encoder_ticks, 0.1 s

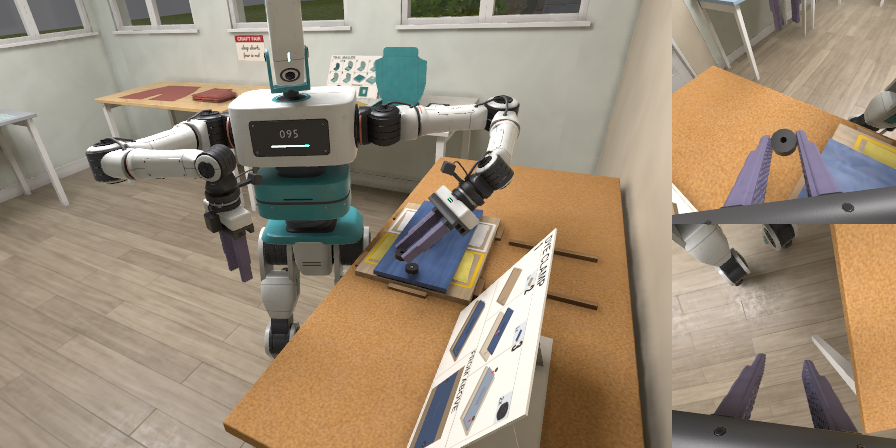R joints 94 28 -86 104 -85 95 -60, 422 -86 131, 0 0 -100, 70 72 0, 49. L joints 82 101 -91 119 -45 59 -72, 355 286 137, 22 -73 -65, -96 -29 1, 33. Torso joints 366. Base. Camera 1152 240 679, -86 -12 -50, -10 99 -6
3121,2371,1069,3233,1085,3129,1367,49,2986,3199,1017,3404,1531,2717,1231,33,366,0,0,2048

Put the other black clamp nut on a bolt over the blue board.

3121,2372,1069,3234,1084,3128,1368,49,2986,3199,1017,3403,1532,2717,1231,0,366,0,0,2118
